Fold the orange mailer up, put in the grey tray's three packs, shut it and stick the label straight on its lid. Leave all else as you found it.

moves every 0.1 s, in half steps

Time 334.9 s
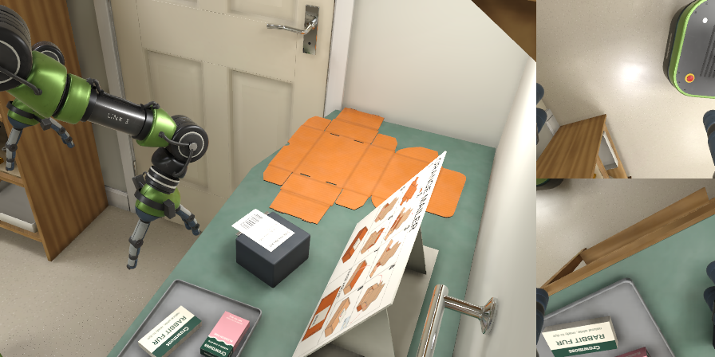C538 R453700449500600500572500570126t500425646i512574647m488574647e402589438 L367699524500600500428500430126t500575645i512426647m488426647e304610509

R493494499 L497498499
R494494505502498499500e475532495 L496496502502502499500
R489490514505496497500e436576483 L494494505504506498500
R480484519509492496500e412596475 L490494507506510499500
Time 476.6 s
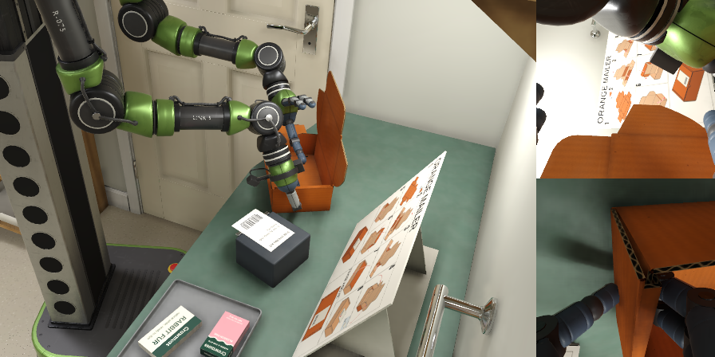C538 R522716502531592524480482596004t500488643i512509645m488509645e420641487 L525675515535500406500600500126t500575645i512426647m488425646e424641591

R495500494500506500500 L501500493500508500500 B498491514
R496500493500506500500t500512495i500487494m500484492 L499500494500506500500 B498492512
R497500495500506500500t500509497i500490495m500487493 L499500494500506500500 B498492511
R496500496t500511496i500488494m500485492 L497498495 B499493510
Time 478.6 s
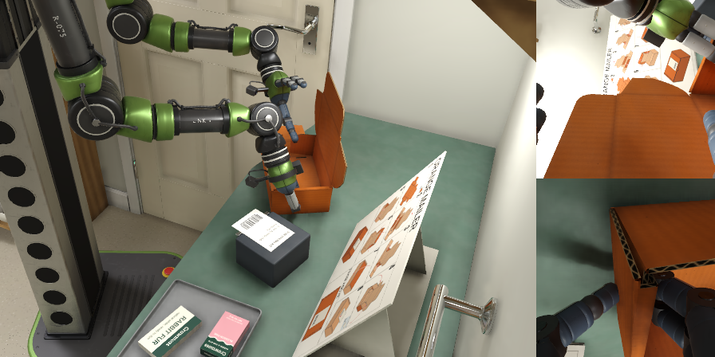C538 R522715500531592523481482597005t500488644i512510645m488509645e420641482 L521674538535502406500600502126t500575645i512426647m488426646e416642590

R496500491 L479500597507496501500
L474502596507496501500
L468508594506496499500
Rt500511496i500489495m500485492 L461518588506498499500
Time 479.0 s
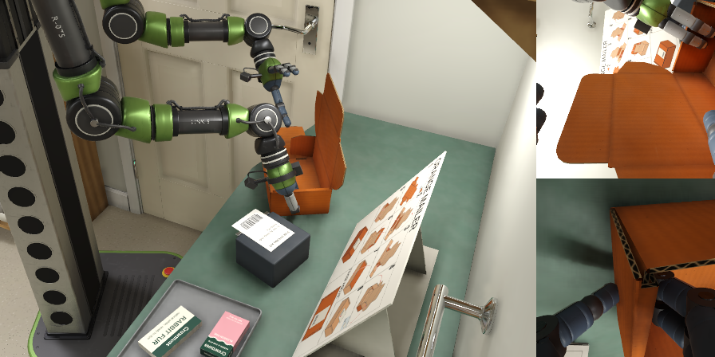C538 R521716499531592523481482597005t500488644i512510645m488509645e419641482 L516675555537506407499600506126t500575645i512426647m488426646e411642590

Rt500509496i500490495m500486492 L456532578506498499500
Rt500508497i500491496m500487493 L456554555507498501500
L463572529507496501500
L477588498507496501500
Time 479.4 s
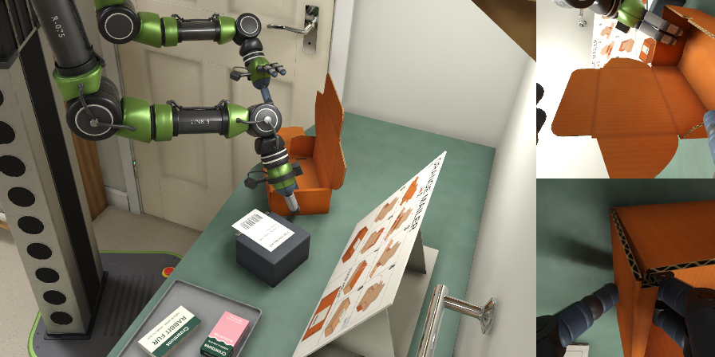C538 R521716499531592523481482597005t500488643i512510645m488509645e419641482 L509683566539510408499599510126t500575645i512426647m488426646e407642590

L490588476507496501500
L497564475506498499500
hold
Rt500510496i500490495m500486493
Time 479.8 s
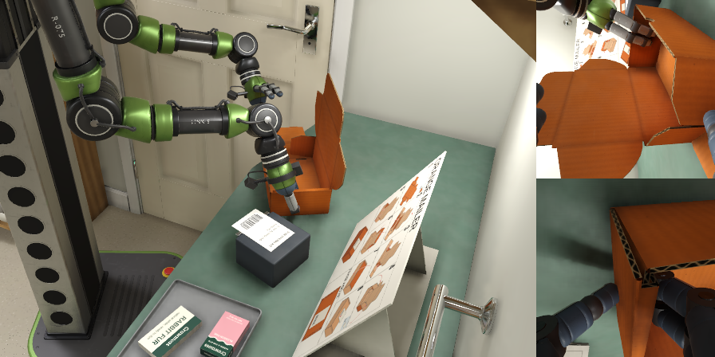C538 R521716499531592523481482597005t500488643i512510645m488509645e419641482 L509695563540513409499599513126t500575645i512426647m488426646e408642590

Rt500508497i500491496m500487494
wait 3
R497498499 L500498500
R495498498
hold
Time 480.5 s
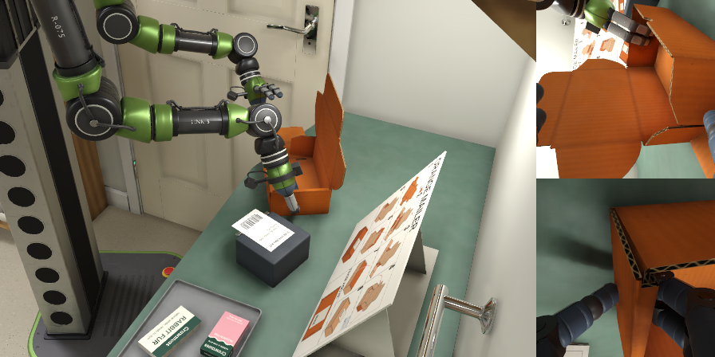C538 R521716499531592523481482597005t500488643i512510645m488509645e419641482 L509696563540513409499599514126t500575645i512426647m488426646e407642590

hold
hold
L511504481
L522508464
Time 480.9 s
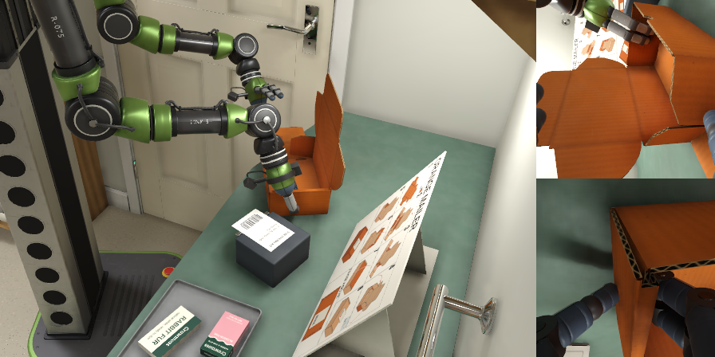C538 R521715499531592523482482597005t500488644i512510645m488509645e419641482 L510696561540513409499599514126t500575645i512426647m488426646e408642590

L529508450501504502500
L523504444501508502500
L514500442501514502500
L501500439499520503500
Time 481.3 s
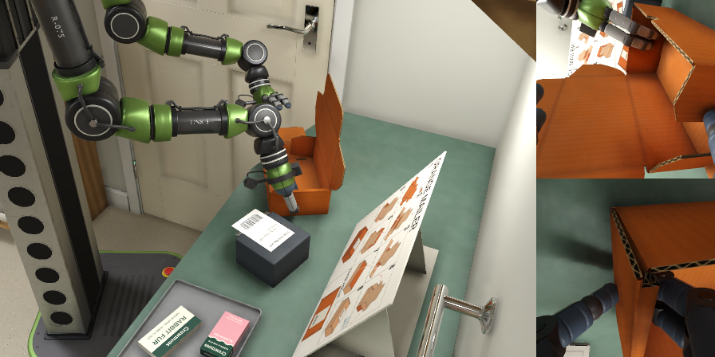C538 R521716499531592523482482597005t500488644i512510645m488509645e419641482 L514697553536514408498599514126t500575645i512426647m488426646e413642590

L489500443499522503500
L480500447499522503500
L484498472t500499500
L493498499500502500500
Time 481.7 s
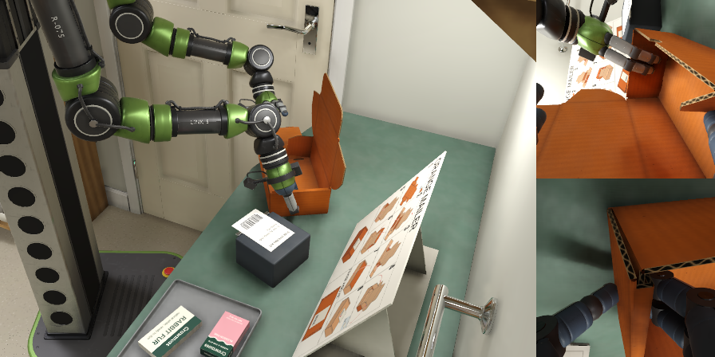C538 R521715499531592523481482597005t500487644i512509645m488509645e419641482 L511697544525514404499599514126t500575645i512426647m488426646e417641590

Rt500512495i500490495m500486492 L506496530499490498500
Rt500514494i500488494m500484491 L513494554501480497500
Rt500516493i500487494m500482490 L508492570501476497500t500500501
L498492572501476497500
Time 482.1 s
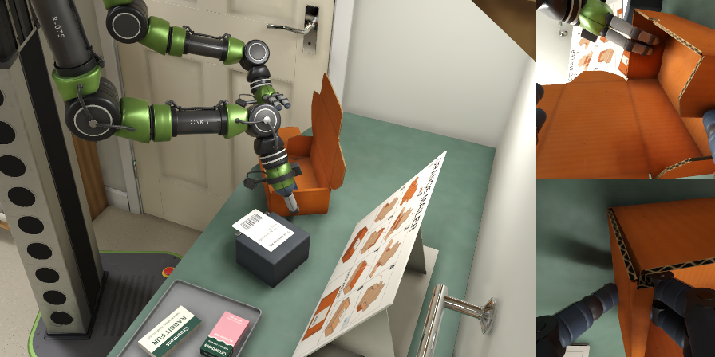C538 R521716499531592523481482597004t500488643i512509645m488509645e419641482 L513696553535514407498599514126t500575646i512426647m488426646e414642590

Rt500516493i500486493 L492494551499482498500
L493498526
Rt500511496i500490496m500485493 Lt500500499
Rt500509497i500491496m500486493 L498500501
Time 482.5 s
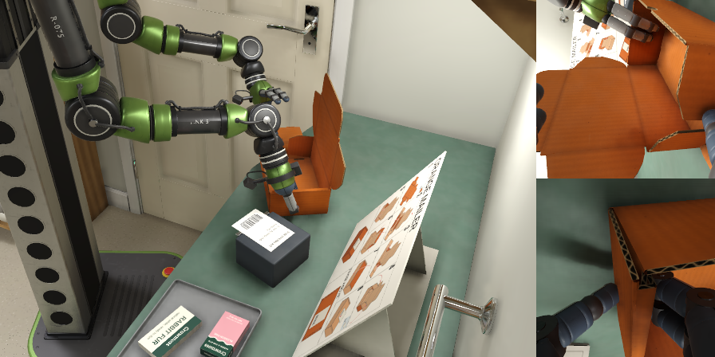C538 R521715499531592523481482597004t500488643i512509645m488509645e419641482 L512696558541513410498599514126t500575646i512426647m488426646e410642590

hold
hold
R499498503499502498500t500508497i500493497m500490495 L485494528501494497500
R498498505497502499500t500503499i500498499m500496498 L469492558501488497500
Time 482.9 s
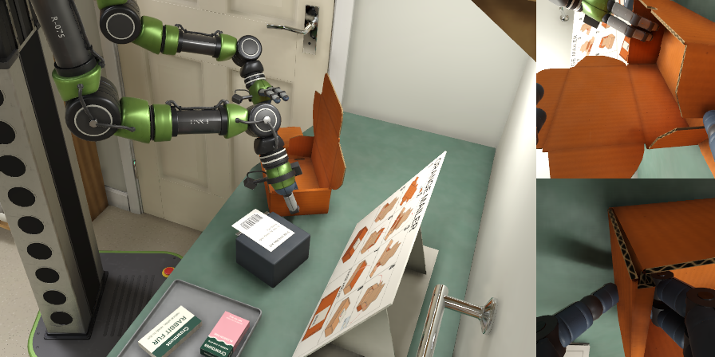C538 R521715499531592523482482597005t500487644i512509645m488509645e419641482 L511696561542513410498599514126t500575645i512426647m488426646e410642590

R497498508495502498500t500499500i500501500m500501500 L450492574501484497500
R495498509t500498500i500502500m500502500 L438496573499484498500
R497498508496502500500t500497500i500503500m500503500 L428504562499484498500
R497500508496502500500t500496500i500504500m500504500 L425512555499482498500
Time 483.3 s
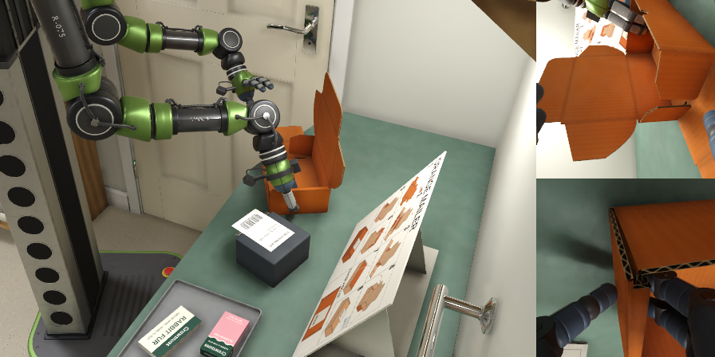C538 R521715500532593520483485597010t500485644i512512646m488512645e419641482 L501696573551513415498599514126t500575645i512426647m488426646e400642586

R499500507495502498500t500485501i500515501m500514501 L428526553501482497500
R497500508495502498500t500475501i500523501m500523501 L439542553501482497500
R497498508495502498500t500472501i500525501m500526501 L460558554501484497500
R497498508496502500500t500483500i500520500m500520500 L477566549499484498500
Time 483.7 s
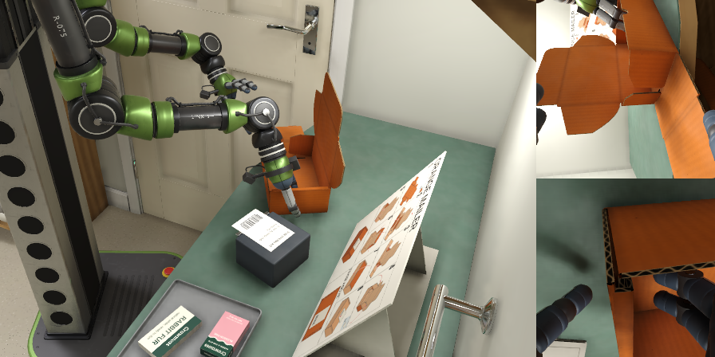C538 R520715502533593516484489598058t500459645i512534647m488534646e420641483 L491703582560512421498599514126t500575645i512426647m488426646e394641581

R497498508496502500500t500493500m500512500 L491550536499488498500
R499498507494502501500m500506500 L495526518
R496498506 L496506504502498499500
R496498506495500498500
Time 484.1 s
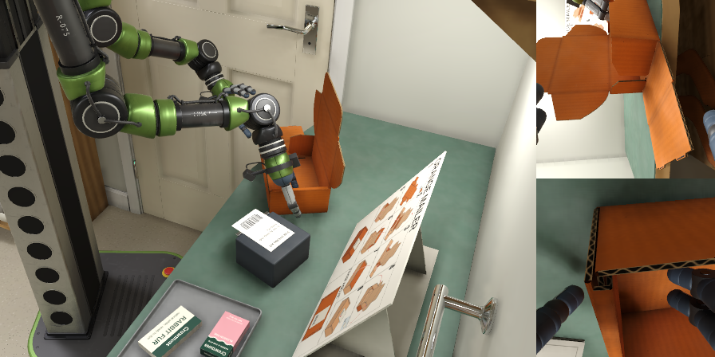C538 R520715503533594513485492599069t500456645i512542647m488542646e421641484 L491708586563512423498599514126t500575645i512426647m488426646e396641581

R495498507495502498500
R496498506495502498500
R497498508496502500500
R498498510496502500500
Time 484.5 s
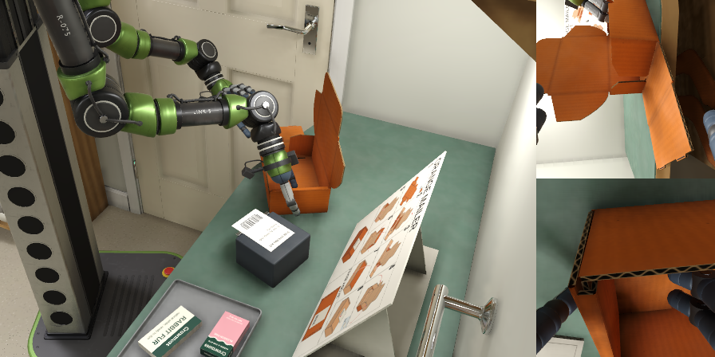C538 R520715504533594510486495599069t500456645i512543647m488543646e421641484 L491708586563512423498599514126t500575645i512426647m488426646e396641581

R498496510496502500500
R497496508495502498500
R496496506495502498500
R496498506496500500500
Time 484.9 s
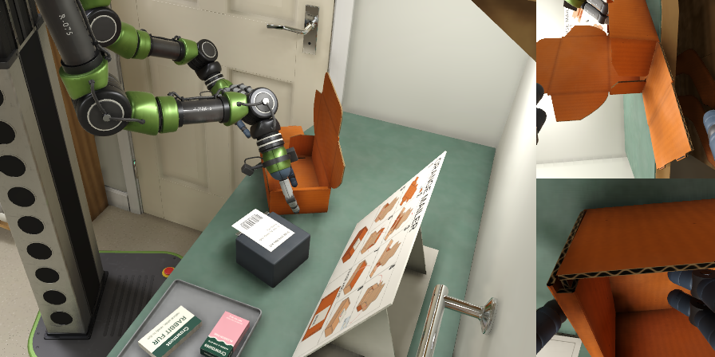C538 R520715506534594506487498599069t500456645i512543647m488543646e422641485 L491708586563512423498599514126t500575645i512426647m488426646e396641581

R497498504496500500500
R498500501
R498508496
R498514496
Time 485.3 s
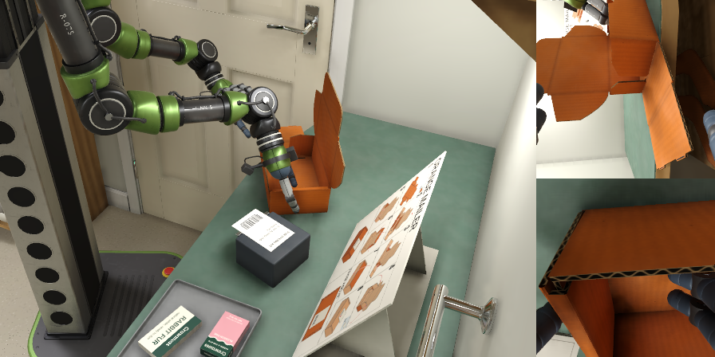C538 R520715506534594505487500599069t500456645i512543647m488543646e423641486 L491708586563512423498599514126t500575645i512426647m488426646e396641581

R498520496
R499520498
R499520498
R499518498
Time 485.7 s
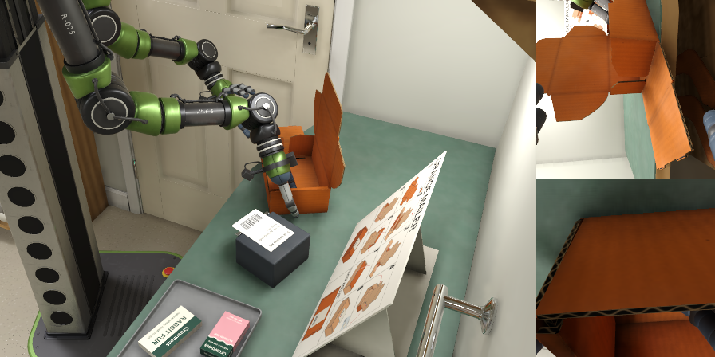C538 R520719506534594505487500599069t500456645i512543646m488543646e424641486 L491708586563512423498599514126t500575645i512426647m488426646e396641581

R497514499
R497512499498502501500
hold
L502500499
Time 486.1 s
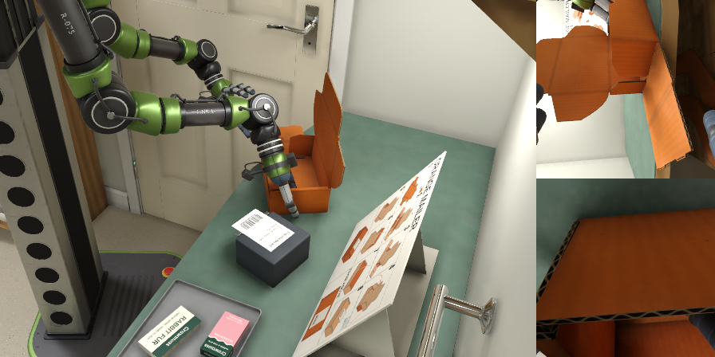C538 R520719506534594506487499599069t500456645i512542645m488543646e424640486 L491708586563512423498599514126t500575645i512426647m488426646e396641581

Ri500502502
L503502501t500495500i500504500m500505500
R496512497 L510514506t500494500i500505500
R496514497 L520526513t500494500i500505500m500505500
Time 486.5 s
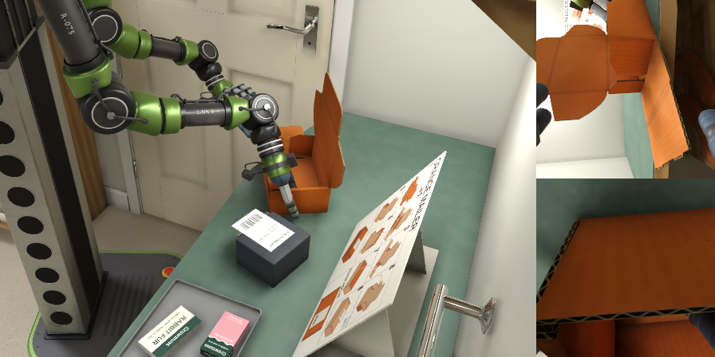C538 R520719506534594506487498599069t500456645i512542646m488543646e424640486 L492710586563512423498599514123t500570645i512430647m488430647e397641582

Ri500502502 L535528512500502500500t500499500i500499500m500501500
Ri500503503 L544520507t500495502i500503501m500504501
L548508503t500499500i500502500m500502500
L545498500t500496501i500503501m500503501
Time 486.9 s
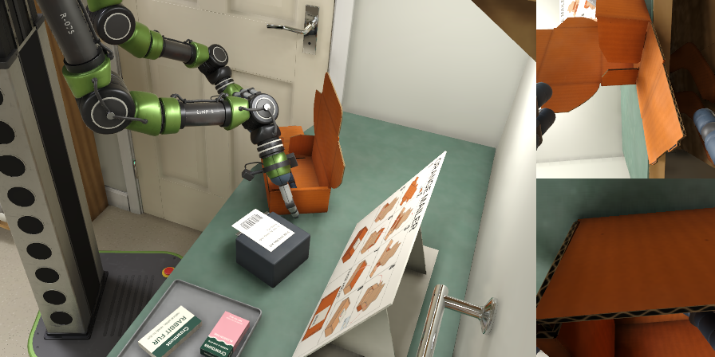C538 R520719506534594506487498599069t500456645i512542646m488543646e424640486 L498713588562511423499599514117t500567646i512432647m488433647e404642587

L531482496t500493501i500504501m500504501
L520468495t500501499i500500499m500499499
Ri500504502 L511460490t500503499m500499499
L507458488
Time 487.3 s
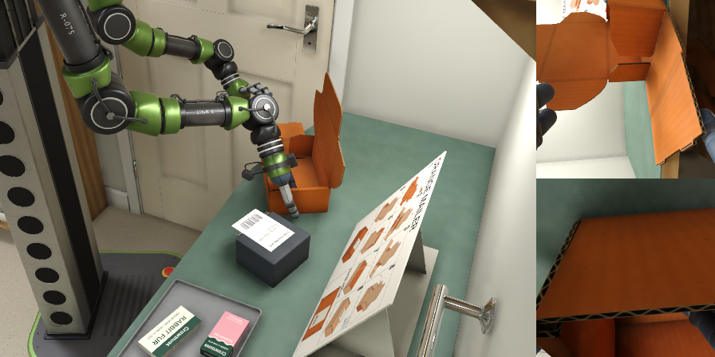C538 R520719506534594506487498599069t500456645i512542646m488543646e424640486 L502708587562512423498599514116t500567646i512434647m488434647e405642588

L508460480
Ri500505502 L512464474500504500500t500501500
L519476466498510501500
L527486460496518502500
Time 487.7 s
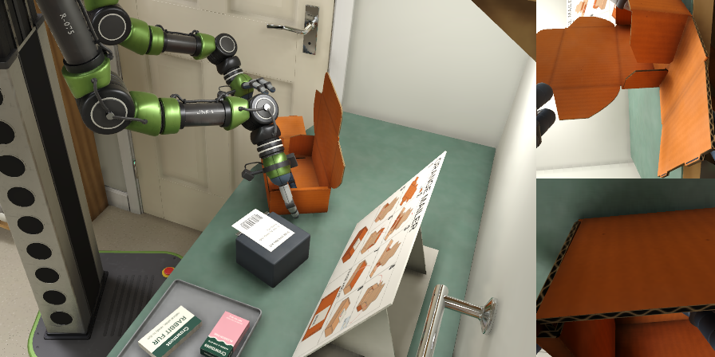C538 R520719506534594506487498599069t500456645i512542646m488543646e424640486 L505702582560512421498599514119t500569645i512433646m488433647e402642587

R497516499 L532492457495522503500
L534494456495522503500
L534494456492520502500
Ri500506502 L533492459489518501500t500498501
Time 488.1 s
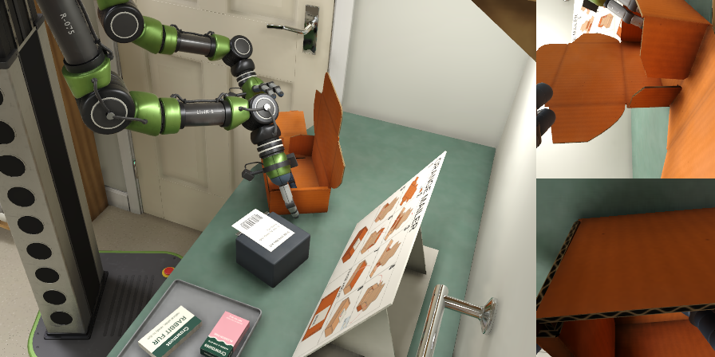C538 R520719506533594506487498599069t500456645i512542646m488543646e424640486 L510701576550510414498599511120t500570645i512433646m488433647e410642591

L526486467488512499500
L515480477488508499500t500497501
L507476483486504498500t500496501
L504474485486502498500t500495501
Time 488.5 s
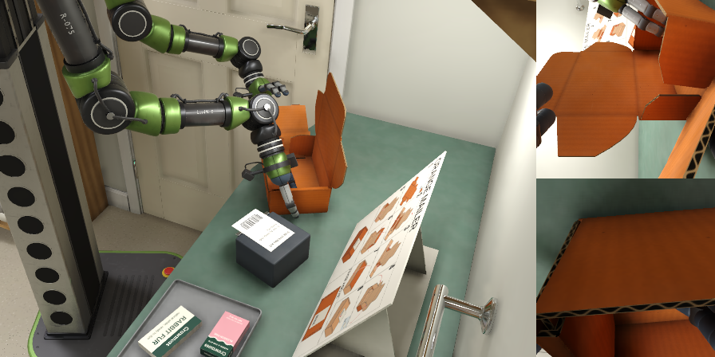C538 R520719506533594506487498599069t500456645i512542646m488543646e424640486 L513698571545503411499600503120t500570645i512433646m488433647e415642593

Ri500507502 L502474481483500497500t500495501
L503476479483500497500
L502482477483500497500t500496502
Ri500507502 L503486479484500499500t500496502
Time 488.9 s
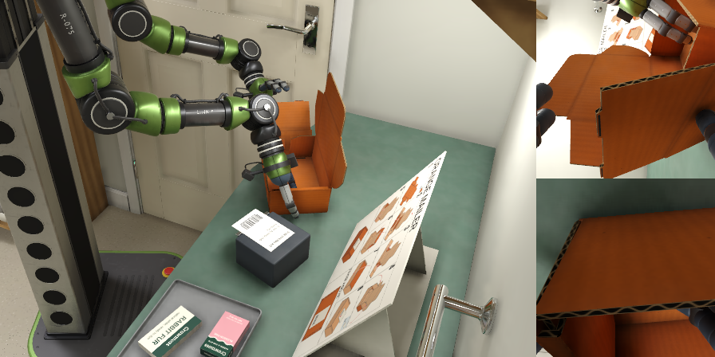C538 R520719506533594506487498599069t500456645i512542646m488543646e424640486 L513694568545495411501600494118t500569645i512433646m488433647e416642593

L503492479484498499500
L504496480486500498500
Ri500508502 L502498481486500498500
L503498483486500498500
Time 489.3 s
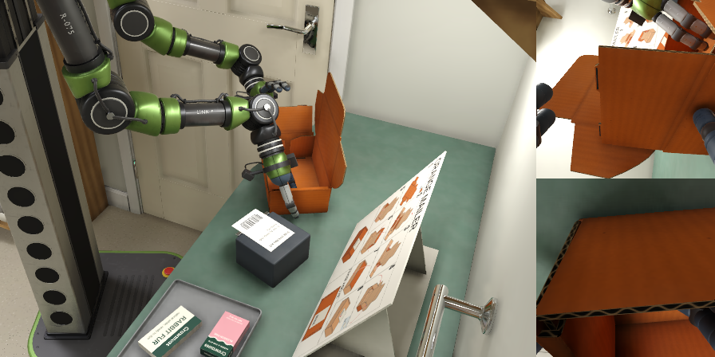C538 R520719506533594506487498599069t500456645i512542646m488543646e424640486 L514693565545487412502599486117t500567646i512433646m488433647e417641593

L500498487486500498500t500498500
L500498491487500497500
L500498496490500498500t500499500
hold
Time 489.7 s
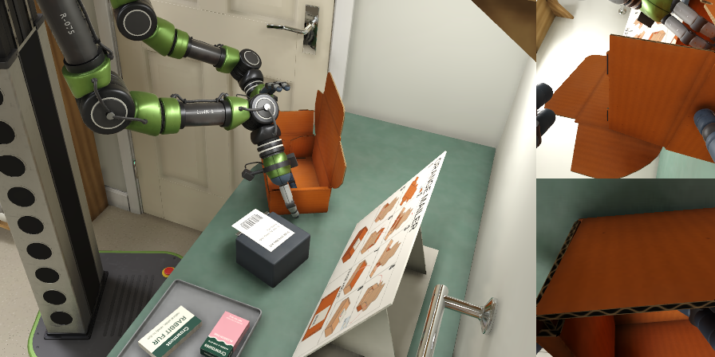C538 R520719506533594506487498599069t500456645i512542647m488543646e424640486 L514693564545480413503598479117t500567646i512433646m488433647e419641593

Lt500499500
Ri500509502
hold
Lt500495500i500505500m500504500
Ri500510501 L499502494t500487500i500513500m500512500
L499506494m500512500
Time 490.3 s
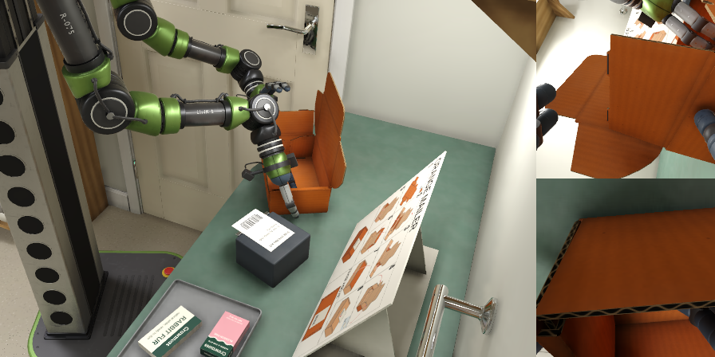C538 R520719506533594506487498599069t500456645i512542647m488543646e424640486 L514693564545479413503598478111t500565645i512438647m488438647e419641593

L501506493t500486501i500512500m500512500
L502506495t500486501i500512500m500512500
L502506495t500486501i500513500m500512500
L499506494t500487500i500512500m500512500
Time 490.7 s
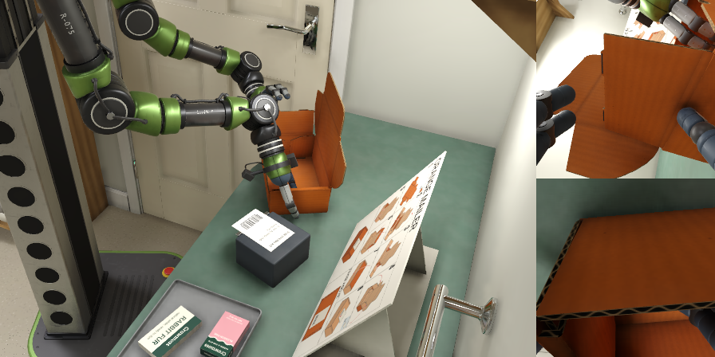C538 R520719506533594506487498599070t500456645i512543646m488543646e424640486 L514694563545479413503598478080t500550646i512453646m488453647e420641594

L499508494t500488500i500511500m500512500
L500508496t500490500i500505500m500505500
L500508496t500495500i500505500m500505500
L500506496t500495500
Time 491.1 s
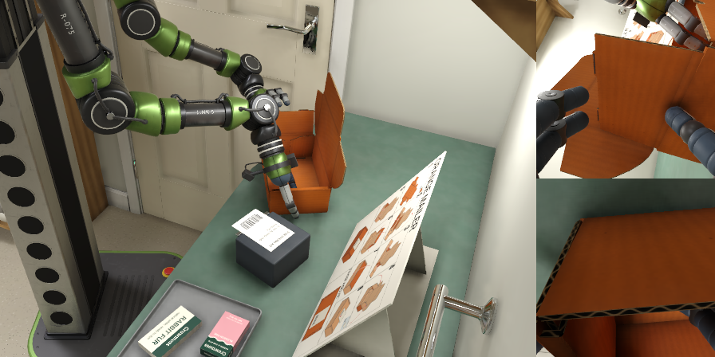C538 R520719506533594506487498599070t500456645i512543646m488543646e424640486 L514696563545479413503597478063t500542645i512462646m488462647e421641594

L500506496t500499500i500501500m500501500
Ri500510502 L500506496t500495500i500504500m500504500
L502506495500502500500t500490499i500507499m500507499
L502508495t500495500i500504500m500505500
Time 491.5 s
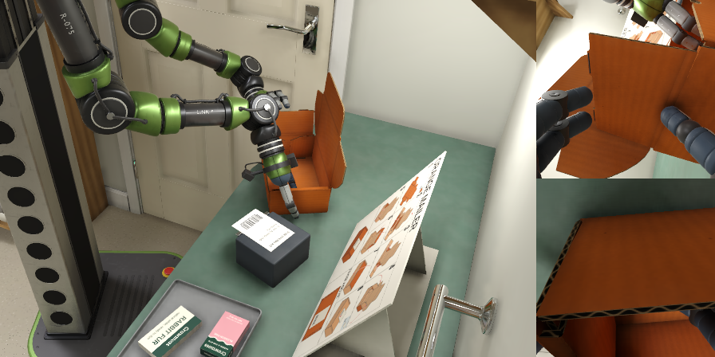C538 R520719506534594506487498599070t500456645i512543646m488543646e424640486 L514697562545479413503597478055t500537645i512466646m488466646e422641594

L502508495t500499500i500498500m500499500
L501506497
L500506496
L500508496t500503501
